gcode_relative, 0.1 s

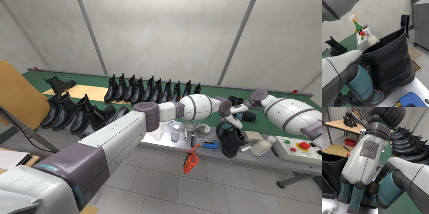R 675 -392 88, -27 6 -96, 23 97 -1, 23, tips 22 26 153, 23 83 154, 9 56 79. L 607 -383 65, -7 1 -100, 5 100 1, 64, tips 22 -16 153, 30 -99 155, 5 -102 155. Base. Head 8 42. Camera 126 11 694, 74 10 -67, 14 -99 0

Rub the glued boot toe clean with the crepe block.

T1 G91 G1 X-1.4 Y0.6 Z0.3 A0.0 B0.0 C0.0 S7.5
T2 G91 G1 X0.0 Y0.0 Z0.0 A0.0 B0.0 C0.0 S49.2
